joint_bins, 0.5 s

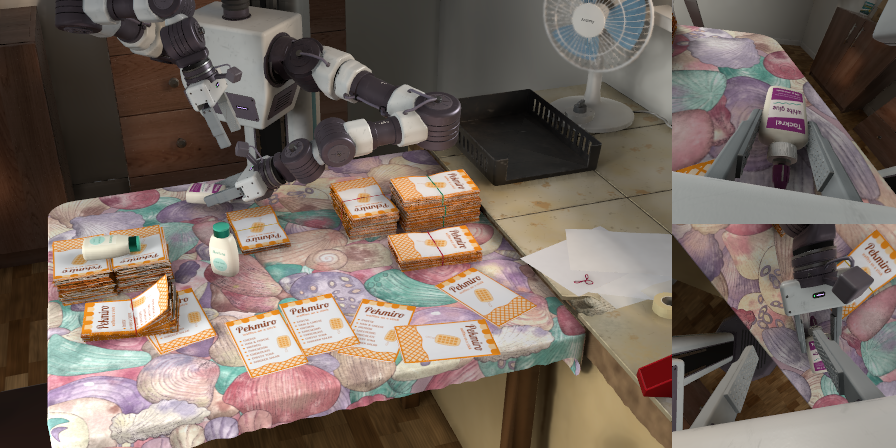R joints 118 -2 -79 102 -70 29 -83, 339 167 133, -13 33 -94, 94 34 -1, 73. L joints 44 81 -52 133 -29 17 -111, 405 157 20, 26 -87 -43, -96 -28 -1, 55. Torso joints 450. Camera 1708 1208 902, -75 -43 -50, -49 87 -2

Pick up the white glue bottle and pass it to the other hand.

128 128 128 128 128 128 128 180 126 127 127 127 129 128 125 111 128
